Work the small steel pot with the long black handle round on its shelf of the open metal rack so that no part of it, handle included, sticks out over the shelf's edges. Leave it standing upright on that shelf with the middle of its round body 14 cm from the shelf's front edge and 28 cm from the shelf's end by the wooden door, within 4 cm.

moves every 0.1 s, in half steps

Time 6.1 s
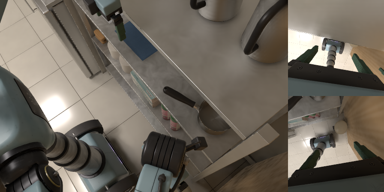C566 R497663266500600500558500419110e467609198 L462636366499600500559501419110e395595395

L500500500500500500460
L497512486502506495460
L495532465506516487460
L497546454509524484472
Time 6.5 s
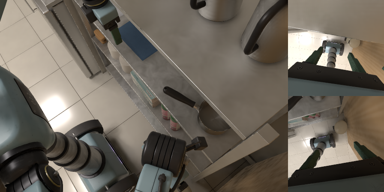C566 R497663266500600500558500419110e467609198 L461640361506600503553500415073e394595396

L501550452510528481500
L509552456510528481500
L515552460510528481500
L520552464510528481500e513508495
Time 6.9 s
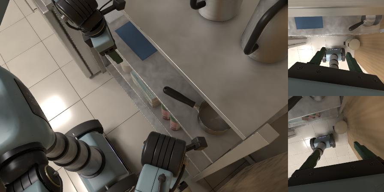C566 R497663266500600500558500419110e467609198 L463650353519598508536501407066e395597396

L526550468510528481500e514508492
L533550470510528481500e521514492
L539550472510530481500e525520492
L543552477508530482500e525522492
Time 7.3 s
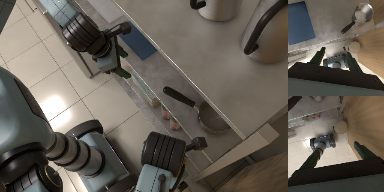C566 R497663266500600500558500419110e467609198 L471663345536593509512505401066e400600394

L546552480508528482500
L550550481508528482500
L555550481508530482500
L556552485509530484500
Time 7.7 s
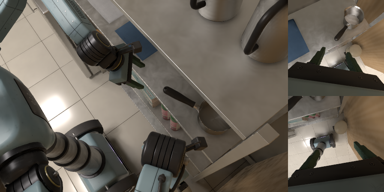C566 R497663266500600500558500419110e467609198 L481673342548588506494510401066e406606392

L559552486509530484500
L561550487508530482500
L561550487508530482500
L564552488506530483500
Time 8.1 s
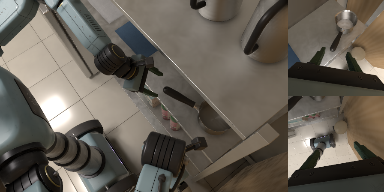C566 R497663266500600500558500419110e467609198 L495686338560580498471520407066e413616390

L564552488506530483500
L558546488505528485500
L546536491504522488500
L528522496503514492500
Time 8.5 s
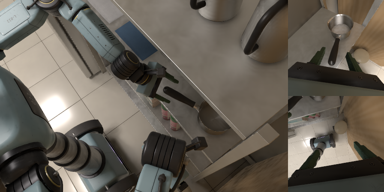C566 R497663266500600500558500419110e467609198 L506694336566574489457526414066e417626388

L512510498
hold
hold
L501506504
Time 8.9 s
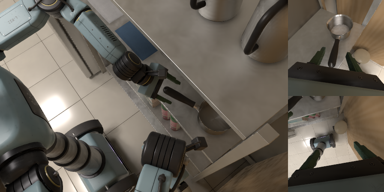C566 R497663266500600500558500419110e467609198 L508696336567574488455527415066e418628387

L507540508
L515574511
L523578508
L524560506
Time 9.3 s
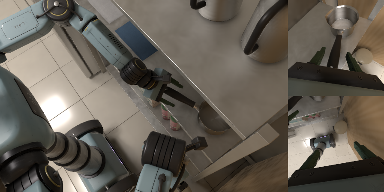C566 R497663266500600500558500419110e467609198 L511708338566574488455527415066e420637386

L514532503
hold
hold
L500498500500498500500
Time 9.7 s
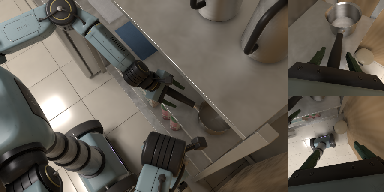C566 R497663266500600500558500419110e467609198 L512712338567574488455527415066e421640385

hold
hold
L500500500500500500460
L500500500500500500460
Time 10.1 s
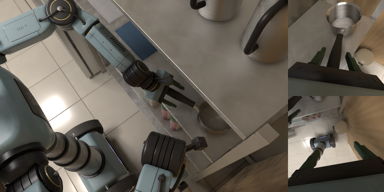C566 R497663266500600500558500419110e467609198 L512712338567574489455527415057e421640385

L500500500500500500460
L500500500500500500460
L500500500500500500465
hold
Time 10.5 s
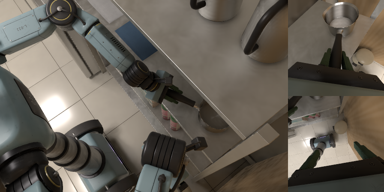C566 R497663266500600500558500419110e467609198 L512712338566574489455527415032e421640384

L500500506
L493500522499500498500
L485500540499502498500
L477500558500504500500
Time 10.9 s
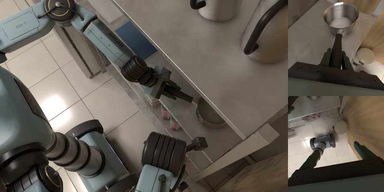C566 R497663266500600500558500419110e467609198 L511712342567573488454527415032e419639388

L474500570500504500500
L474500577500504500500
L474500577500504500500
L474502577500504500500
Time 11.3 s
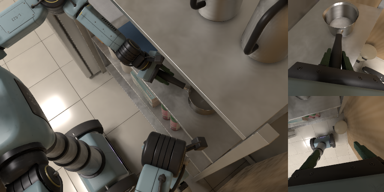C566 R497663266500600500558500419110e467609198 L504712360566574484450527418032e412636400

L474502572502504499500
L479502562502502499500
L485502544
L492502524501500502500
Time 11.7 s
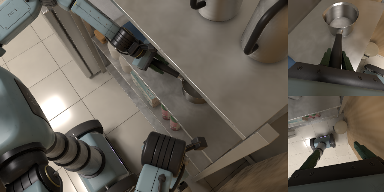C566 R497663266500600500558500419110e467609198 L500712371566573483448527419032e405634407

hold
hold
hold
L500502500502500499527
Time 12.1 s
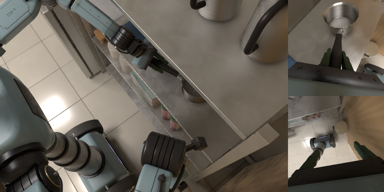C566 R497663266500600500558500419110e467609198 L499712372566573482448527419032e405633407

hold
hold
hold
hold
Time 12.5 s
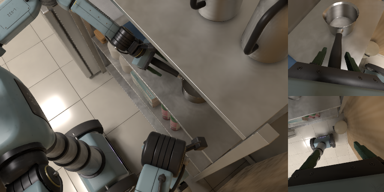C566 R497663266500600500558500419110e467609198 L499713372566573483448528419059e405634407

hold
L492488501
L477466502e481468512
L462446502
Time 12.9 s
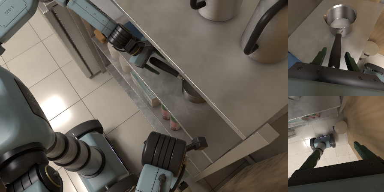C566 R497663266500600500558500419110e467609198 L496708372566573483448528419059e403630408

L447436497
L436442484
L428460468
L425482456
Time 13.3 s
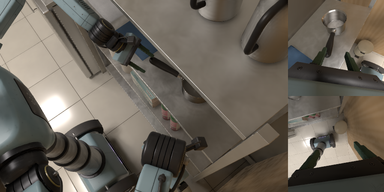C566 R497663266500600500558500419110e467609198 L482697367566573483448528419059e392623414

L425494450
L429502450
L438506455
L458504469
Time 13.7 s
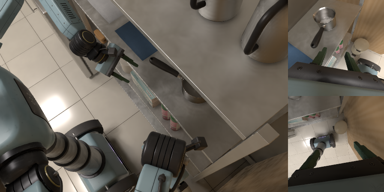C566 R497663266500600500558500419110e467609198 L467697357566573483448528419059e387626418

L482502486
hold
hold
hold
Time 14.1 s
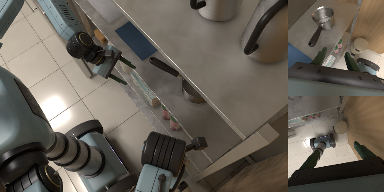C566 R497663266500600500558500419110e467609198 L466698356566574483448528419059e387627419

hold
hold
hold
hold
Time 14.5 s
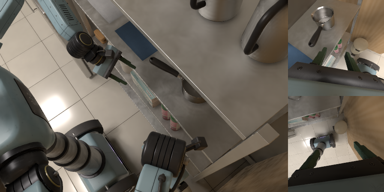C566 R497663266500600500558500419110e467609198 L466698356566574483448528419059e387627419

hold
hold
hold
hold
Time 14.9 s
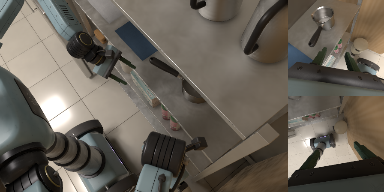C566 R497663266500600500558500419110e467609198 L466698356566574483448528419059e387627419

hold
hold
hold
hold
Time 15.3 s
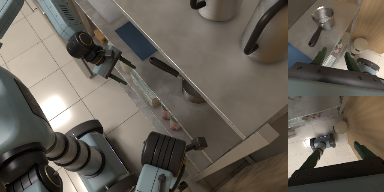C566 R497663266500600500558500419110e467609198 L466698356566574483448528419059e387627419

done
